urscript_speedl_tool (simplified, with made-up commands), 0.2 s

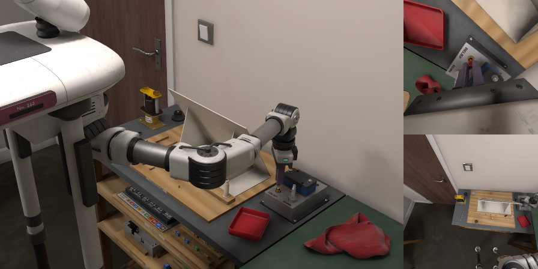R 248 916 1321, 0 100 0, -3 0 100, 10. Base. Camera 1018, 0 50 87, 100 0 0

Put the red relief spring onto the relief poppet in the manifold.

speedl(in_tool([0.000, -0.001, 0.010, 0.00, 0.00, 0.00]), a=5)
rq_move(236)
set_base([0.000, 0.000, 0.00])
